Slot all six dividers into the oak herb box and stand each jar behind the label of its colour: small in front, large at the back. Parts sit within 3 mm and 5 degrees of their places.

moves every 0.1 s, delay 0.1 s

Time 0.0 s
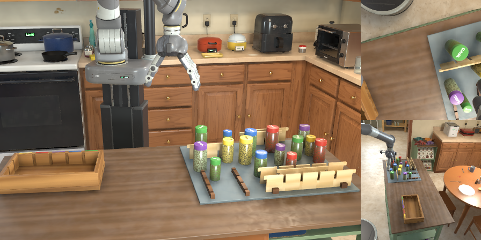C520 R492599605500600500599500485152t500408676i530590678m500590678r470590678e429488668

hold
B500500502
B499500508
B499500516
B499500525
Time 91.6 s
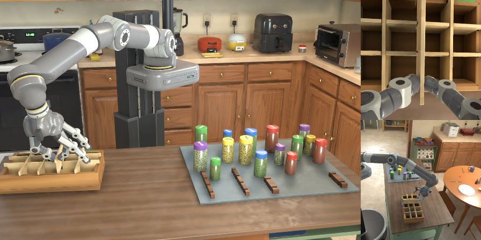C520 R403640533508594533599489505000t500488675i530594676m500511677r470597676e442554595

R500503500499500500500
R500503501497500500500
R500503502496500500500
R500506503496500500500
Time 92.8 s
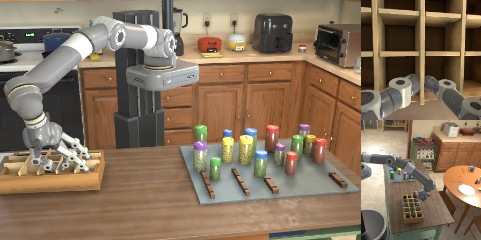C520 R402650533516595527598482504000t500488675i530594676m500511677r470597676e438554597

hold
hold
Rt500510496m500484493
Rt500499500m500499500
Rt500498500m500501500
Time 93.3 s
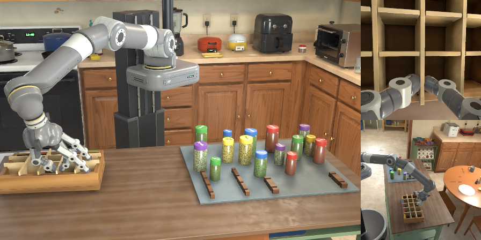C520 R402650533516595527598482504000t500488675i530594676m500511677r470597676e438554597

Rt500497500m500502500
Rt500497500m500503500
Rt500491500i500509496m500508500r500508496
Rt500483500i500516491m500516500r500516490
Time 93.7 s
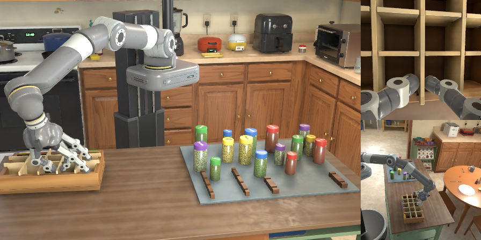C520 R402650533516595527598482504006t500485675i530594676m500514678r470597676e438554597

Rt500482500i500517491m500517500r500521487
Ri500516490m500512500r500518487
Ri500513491r500512490
Rt500494501i500511491r500506495
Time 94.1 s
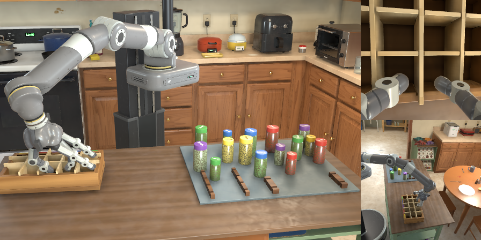C520 R403650533516595527598482504037t500470675i530613666m500530678r470618663e438554597

Rt500494501i500508494
Rt500494501i500505496r500506495
R498500501t500493501r500504496
R498495501
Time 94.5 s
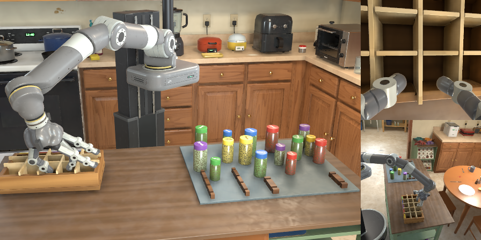C520 R403650533516595527598482504041t500468675i530624657m500532678r470622659e438554597

R498487501
R504479501t500495501
R516474501t500501500
R532475502t500503500e524466504
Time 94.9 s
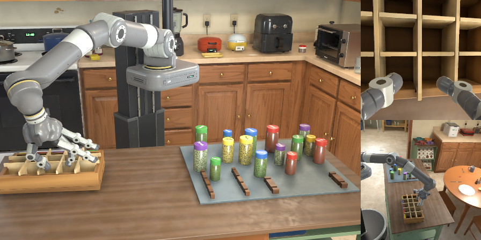C520 R403645534516595527598482504047t500462676i530625657m500532678r470624657e439550597

R548479504499499501500e534456506
R559484506497498502500e538452510
R564488507497498502500e538457513
R565492506497499501500e537465513
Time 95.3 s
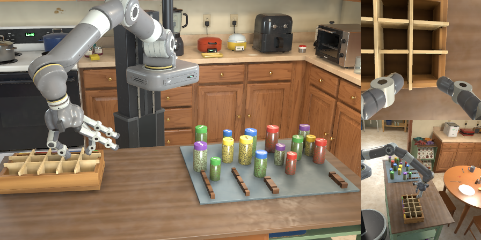C520 R423636535514596524599484506044t500464676i530625657m500532678r470625657e452531601

R565495505496498501500
R565496506495498501500
R565496507495498502500
R565496507495498502500
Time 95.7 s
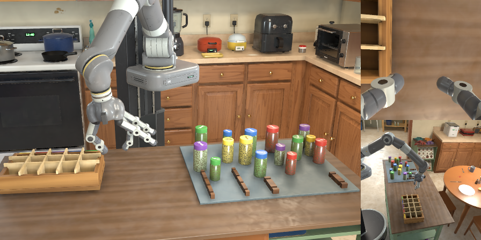C520 R452634538511598518599487510044t500465676i530625657m500532678r470625657e468516608

R565497506495498501500
R565498506495498501500
R565498506495498502500
R565497506495498502500
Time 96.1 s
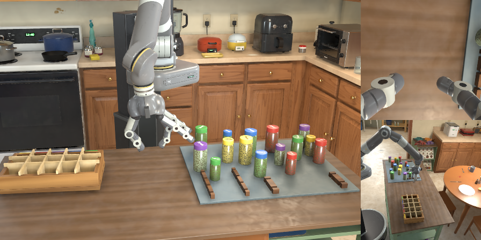C520 R481633541508599510599491514044t500465676i530625657m500532678r470625657e482508615

R565498506496498501500
R563499506496498501500e531497511
R560500505496499501500
R552501505
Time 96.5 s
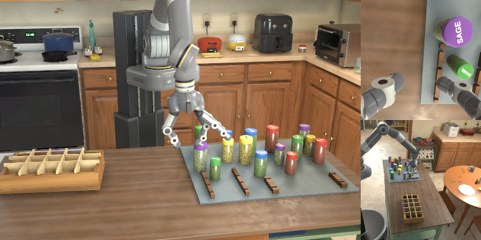C520 R509632544505600504598495517044t500465676i530625657m500532678r470625657e496505621

R538503503499499500500
R524503501
R514504501
R507503501
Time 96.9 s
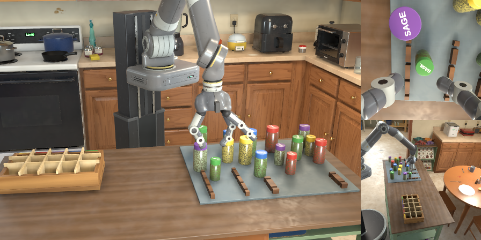C520 R527633545504600501598496518044t500465676i530625657m500532678r470625657e504507622

hold
R500500500499500500500
hold
hold
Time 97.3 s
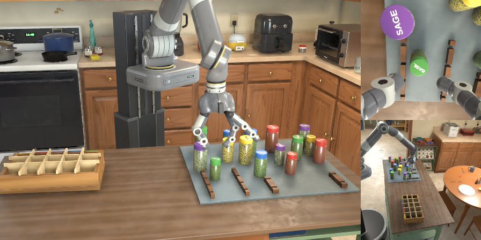C520 R529634545504600501598496518044t500465676i530625657m500532678r470625657e505507622

R499508500
R499517500
R500524501
R500526501
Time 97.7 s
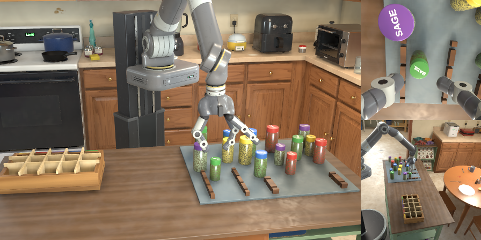C520 R529637546504600501598496518044t500465676i530625657m500532678r470625657e505509621

R500521501
R500513500
R500507500
hold
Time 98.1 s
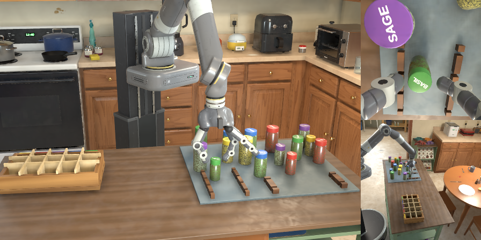C520 R529647546504600501598496518044t500465676i530625657m500532678r470625657e506513617

hold
hold
Rt500506499m500495500
hold
Rt500506500
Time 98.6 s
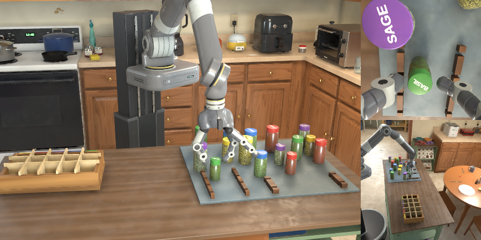C520 R529647546504600500598496518043t500466676i530625657m500532678r470625657e506513617

Rt500505500m500495500
Rt500505500m500495500
Rt500505500
Rt500502499m500496499
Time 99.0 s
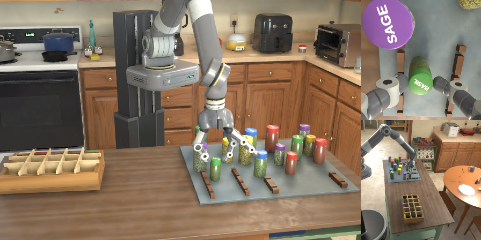C520 R529647546504600500598496518030t500472676i530625657m500526678r470625657e506513617

Rt500508498i500497503m500487496r500495505
Rt500513495i500493506m500479492r500493506
Rt500515495i500492507m500477491r500493506
R500495500t500516494i500492506m500477491r500492506
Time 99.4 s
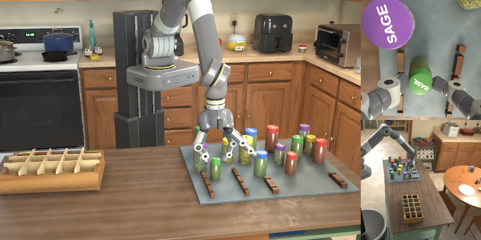C520 R529647546504600500598496518027t500473676i530621661m500524678r470620661e506513617

R500486500i500492506r500492506
R497477501i500492506r500492506
R491472502i500492505r500492505
R478472504t500515495i500493505r500492505
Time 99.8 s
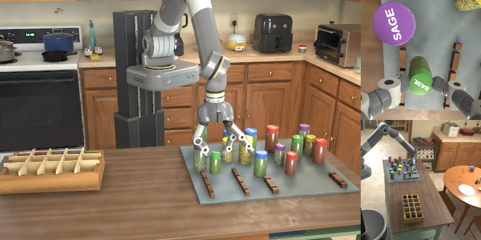C520 R528640546504600500598496518027t500474675i530611668m500524678r470611668e505510619

R461476507i500496502r500492505
R446481510501501500500i500496502r500492505
R439486511501502500500i500500499e475484513
R437490512e476486512
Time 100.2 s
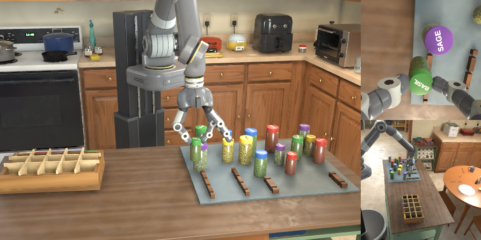C520 R509630549504600500598496517027t500474675i530601675m500524678r470602674e496501626

R436493512500502500500
R436495512
R435496512501502501500
R436496511501502501500
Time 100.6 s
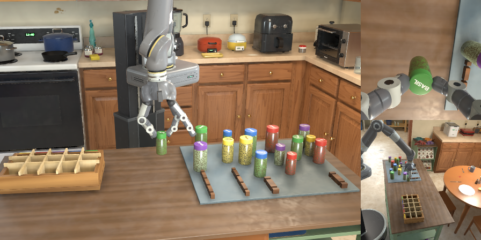C520 R481627554505600500599495515027t500474675i530601674m500524678r470599675e484496630

R436496512500502500500
R435496512500502500500
R435497512501502501500
R438499511501502501500
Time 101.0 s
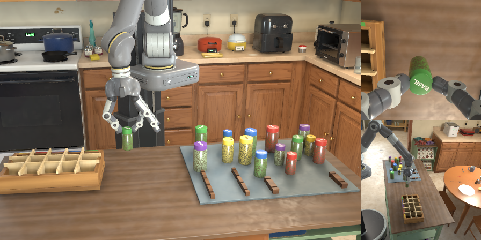C520 R451625560505600500599495512027t500474675i530601674m500524678r470599675e473494632

R441500511
R450500510500501501500
R462501507
R475502504
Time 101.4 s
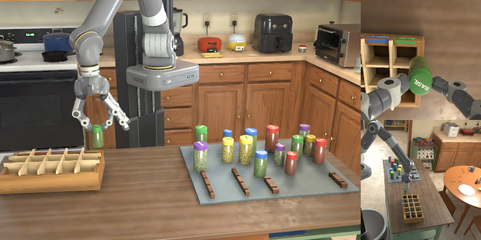C520 R427626564504600500599496510027t500474675i530601674m500524678r470599675e464495632

R486504503
R493503502
hold
hold
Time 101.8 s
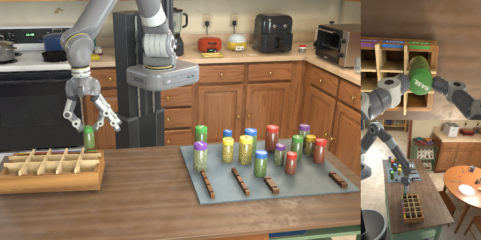C520 R421627565504600501599496510027t500474675i530601674m500524678r470599675e460497630

hold
hold
R500505499500500499500
R500511499e499506492
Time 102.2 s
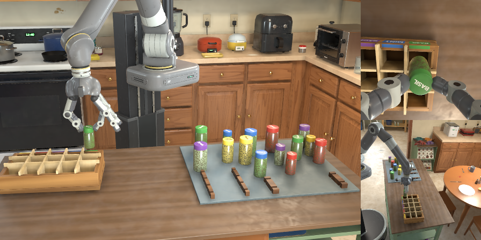C520 R421627565504600500599496510027t500474675i530601674m500524678r470599675e460497630

R499515499500500499500
R500517500
R500520500
R501524500
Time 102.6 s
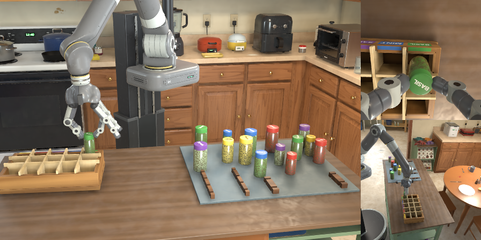C520 R421634565505600501599495510027t500474675i530601674m500524678r470599675e459500627

R500523500
R500519501
R500512501
R500506500
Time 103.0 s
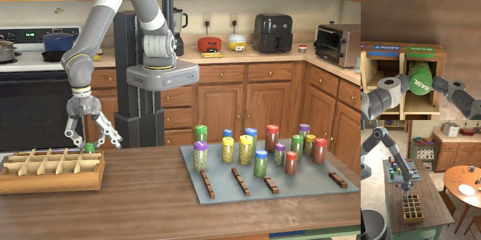C520 R421644565505600501599495510027t500474675i530601674m500524678r470599675e457504622

R500502500
hold
hold
Rt500508498i500504498m500488496
Rt500501500i500501500m500499500
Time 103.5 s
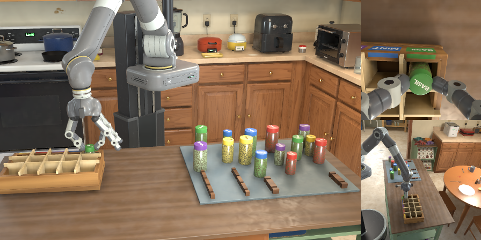C520 R421645565505600500599495510027t500474675i530601674m500524678r470599675e456505621

Rt500498500m500501500
Rt500497500m500502500
Rt500495500m500502499
Rt500492500i500508495m500505499r500507496
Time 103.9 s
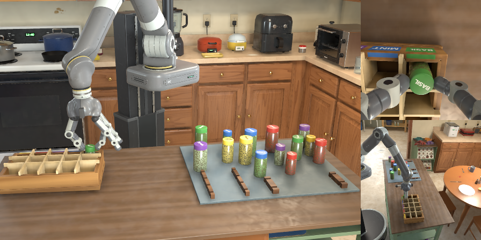C520 R421645565505600500599495510031t500473675i530600675m500527678r470599675e456505621

R500501500t500491501i500516489m500506500r500514491
Rt500491501i500513491m500504501r500514491
Rt500497501i500515489r500514490
Ri500511492r500513490
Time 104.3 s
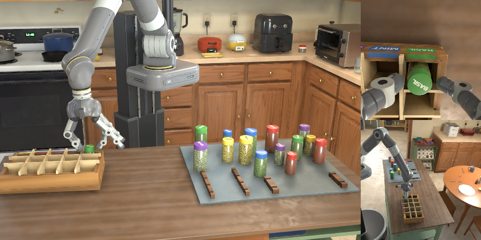C520 R421645564505600501599495510045t500464676i530610669m500532678r470612667e456505621

Rt500501500r500510492
Ri500505495
R500495500t500501500i500506495r500503497
R500486500
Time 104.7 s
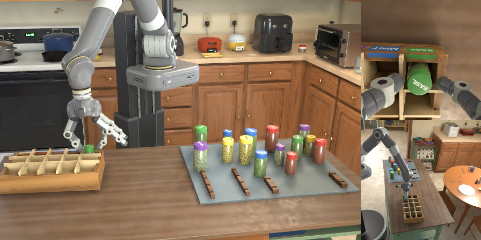C520 R421645565505600501599495510045t500464676i530620661m500533678r470623658e456505621

R506478502
R517475506i500501499
R532477511
R548482516
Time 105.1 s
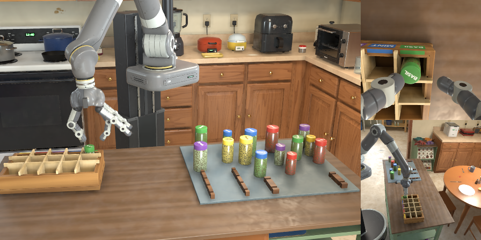C520 R426635566505600500599495510044t500465676i530624657m500532678r470624657e460500627

R557488519501499500500
R562493521
R563496521500499500500
R563498521500498500500
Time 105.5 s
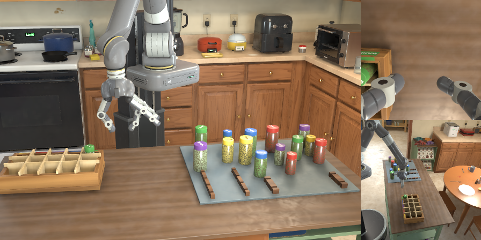C520 R452630575505600500599495510044t500465676i530624657m500532678r470624657e470491638

R563499522
R563500521501498499500
R563501521
R563501521500498500500
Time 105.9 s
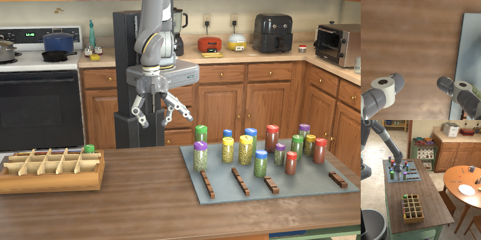C520 R480630585504600500599496513044t500465676i530624657m500532678r470624657e479486648

R564500521500498500500
R563500521501498499500
R563501521501498499500
R563502521
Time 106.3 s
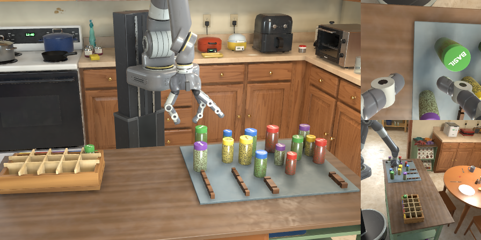C520 R508630595504600501599496516044t500465676i530624657m500532678r470624657e487485654

R562502521500499499500e522502505
R559503520
R550503517500499499500
R537504513
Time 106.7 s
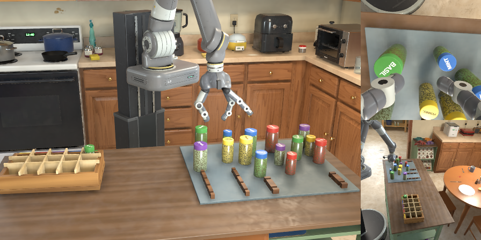C520 R535632604504600500599496517044t500465676i530625657m500532678r470624657e496486656

R525504508500499499500
R514504504
R507503502
hold
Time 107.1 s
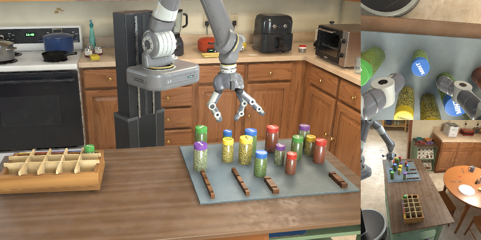C520 R545634607504600500598496518044t500465676i530625657m500532678r470624657e502488655

R500500500
hold
hold
R499508500
R499517500
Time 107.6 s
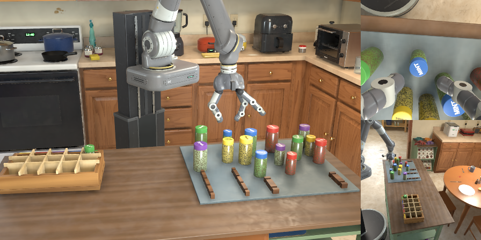C520 R546634607504600501598496518044t500465676i530625657m500532678r470624657e502488655

R500524499
R500526499
R500522500
R500514500
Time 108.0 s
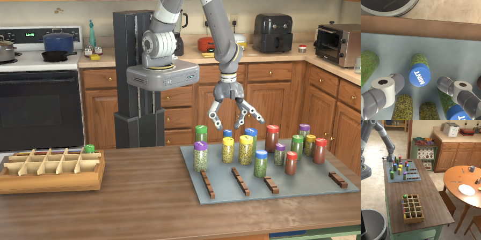C520 R545643607504600501598496518044t500465676i530625657m500532678r470624657e507492649

R500506500
hold
hold
Rt500504500m500495500
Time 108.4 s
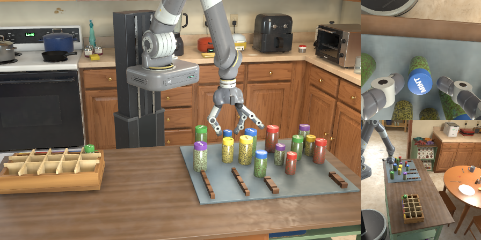C520 R545647607504600501598496518044t500465676i530625657m500532678r470624657e509494646

Rt500505500m500494500
Rt500505500m500494500
Rt500505500m500494500
Rt500505500m500494500
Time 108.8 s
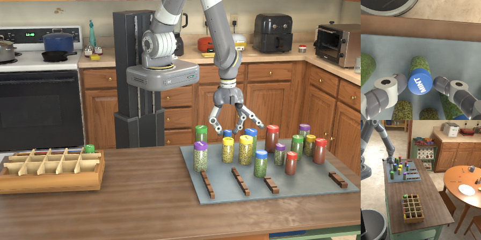C520 R545647607504600501598496518034t500470676i530625657m500527678r470624657e509494646

Rt500505500m500494500
Rt500503499m500495498
Rt500508497i500495504m500487495r500495504
Rt500514495i500493506m500478491r500493506
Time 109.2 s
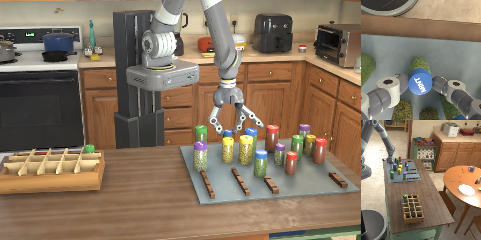C520 R545647607504600501598496518029t500472676i530624657m500524679r470624657e509494646

Rt500516494i500493506m500476490r500492506
R500498500i500492506r500492506
R500490500i500492506r500492506
R499480500t500515495i500492506r500492505
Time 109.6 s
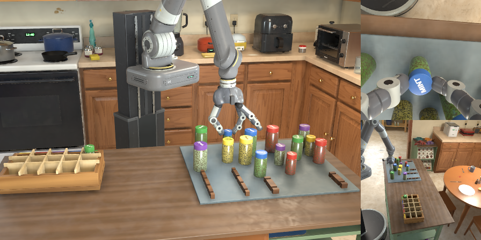C520 R545646607504600501598496518027t500473675i530615665m500523678r470615664e509494646

R499466500i500492505r500492505
R497456500i500492505r500492505
R487454496500501500500i500493504r500492505
R473458491500503500500i500493504r500492504
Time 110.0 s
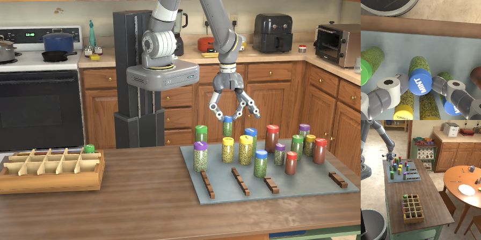C520 R544630607505600500598495518027t500473675i530606671m500523678r470605671e501488655

R457467486501506500500i500494503r500492504
R445477483501508501500i500495502r500493504
R439485481501511501500i500496502
R437491480501513501500i500496502
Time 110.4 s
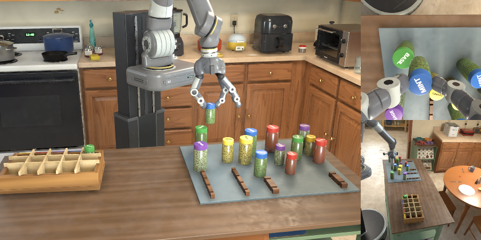C520 R524617601505600500600495508027t500473675i530598675m500523678r470597675e488482665

R436496480501515501500
R436499480500516501500
R435500480500517501500
R435501480500517501500
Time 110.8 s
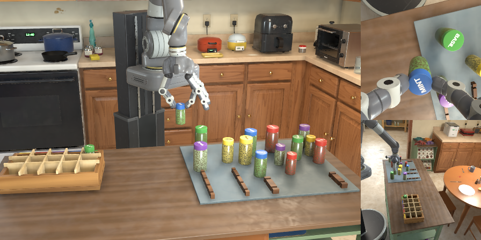C520 R496615591505600499599495485027t500473675i530596676m500523678r470595677e481481666

R436501480500518501500
R436501480500519501500
R436501481500518501500
R436501481500517501500
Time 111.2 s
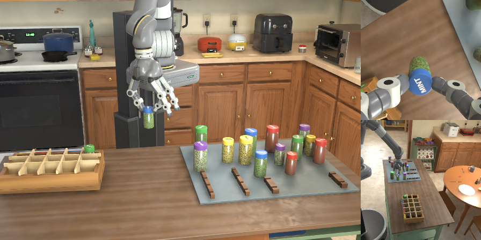C520 R468616582505600499591495458027t500473675i530596676m500523678r470595677e479483659

R437501480500517501500
R437501480499516501500
R437502481499515501500
R437503481500513501500
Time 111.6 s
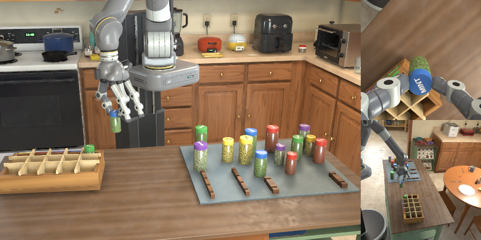C520 R440616573504600497577495437027t500473675i530596676m500523678r470595677e475487647

R440505481500511501500e485519465
R445507483499509501500
R457508487499506501500
R470509491499503501500
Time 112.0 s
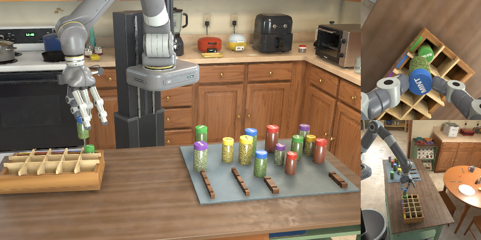C520 R414619565503600497566496425026t500473675i530595676m500523678r470595677e467495631

R483509495
R493507497
hold
R500500500
